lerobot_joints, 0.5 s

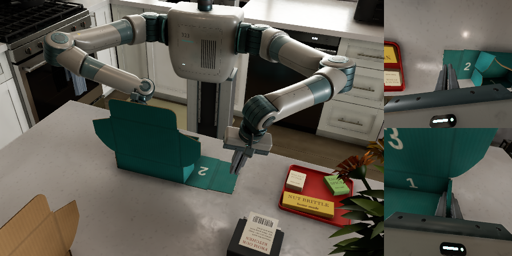R joints 96 30 -115 129 -154 87 -67, 649 -118 32, 82 -1 -57, -2 -100 0, 9. L joints 99 44 -98 84 -68 89 -127, 638 270 73, -17 -21 -96, 25 -95 17, 4. Torso joints 678. Base. Camera 1457 385 808, -78 -24 -58, -30 95 1
{"right_j1.pos": 96.3, "right_j2.pos": 30.1, "right_j3.pos": -115.5, "right_j4.pos": 129.4, "right_j5.pos": -154.1, "right_j6.pos": 86.8, "right_j7.pos": -66.8, "right_grip.pos": 7, "left_j1.pos": 99.0, "left_j2.pos": 44.0, "left_j3.pos": -97.7, "left_j4.pos": 84.0, "left_j5.pos": -67.7, "left_j6.pos": 89.0, "left_j7.pos": -127.1, "left_grip.pos": 3, "t1.pos": 677.8, "forward.pos": 0.0, "left.pos": 0.0, "turn_left.pos": 0.0}

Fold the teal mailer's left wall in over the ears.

{"right_j1.pos": 94.7, "right_j2.pos": 29.7, "right_j3.pos": -116.4, "right_j4.pos": 128.9, "right_j5.pos": -156.9, "right_j6.pos": 87.3, "right_j7.pos": -65.9, "right_grip.pos": 7, "left_j1.pos": 98.3, "left_j2.pos": 42.6, "left_j3.pos": -102.6, "left_j4.pos": 87.7, "left_j5.pos": -83.6, "left_j6.pos": 83.0, "left_j7.pos": -137.4, "left_grip.pos": 0, "t1.pos": 677.2, "forward.pos": -0.1, "left.pos": 0.1, "turn_left.pos": 0.0}
